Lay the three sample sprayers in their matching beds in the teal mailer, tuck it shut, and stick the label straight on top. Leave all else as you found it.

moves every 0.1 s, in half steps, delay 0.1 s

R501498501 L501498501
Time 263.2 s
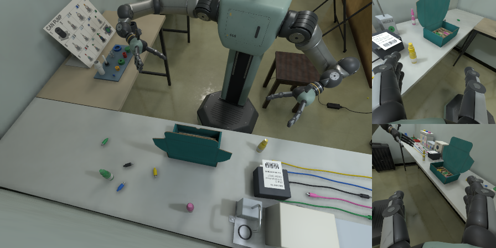C559 R451656432565530430433478429126t500425645i523574647m500574647r477574647e446646549 L599673370417541462457497590126t500576645i523426647m500426647r477426647e691689444

B503498503
B511491511
L500500500 B523483522
B533476531
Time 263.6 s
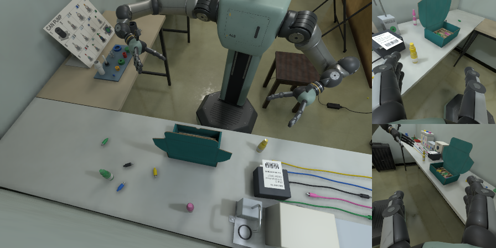C559 R450655428566530432435478427126t500425645i523574647m500574647r477574647e443646546 L599672369418541460455497589126t500576645i523426647m500426647r477426647e689689444

B542470539
B548466545
B550466547
B549466546
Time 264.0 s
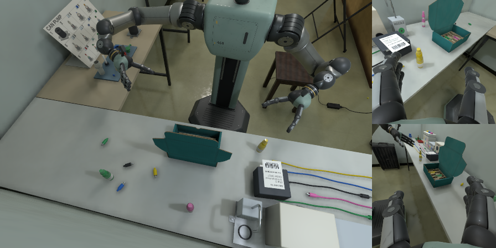C559 R437656396576530442446478419126t500425645i523574647m500574647r477574647e413646510 L593672359425541449443497582126t500576645i523426647m500426647r477426647e672689447

B544469543
B538473537
B529479528
B520485519
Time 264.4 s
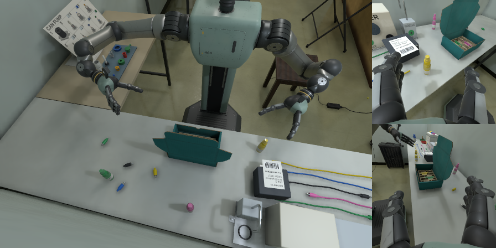C559 R431656370582530451456478413126t500425645i523574647m500574647r477574647e394646481 L590672351431542441434497575126t500576645i523426647m500426647r477426647e659689447

B508494509
hold
hold
hold
